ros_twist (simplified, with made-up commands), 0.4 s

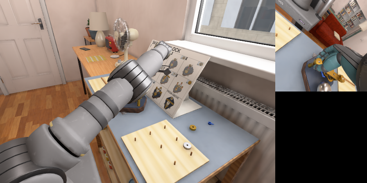R 430 293 91, 0 0 -100, -99 17 0, 21, tips 13 22 105, 21 55 106, 6 56 106. Base. Camera 158 -196 428, 41 76 -50, 88 -47 1

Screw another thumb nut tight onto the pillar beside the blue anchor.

twist: {linear: {x: -0.001, y: 0.000, z: 0.000}, angular: {x: 0.00, y: 0.00, z: -0.24}}
gripper: {position: 0.004}
thumb: {thumb_x: 0.002, thumb_y: 0.021, thumb_z: -0.007}
index: {index_x: -0.004, index_y: -0.005, index_z: -0.004}
middle: {middle_x: -0.002, middle_y: -0.006, middle_z: -0.004}
cmd_vel: {linear: {x: 0.000, y: 0.000}, angular: {z: 0.000}}
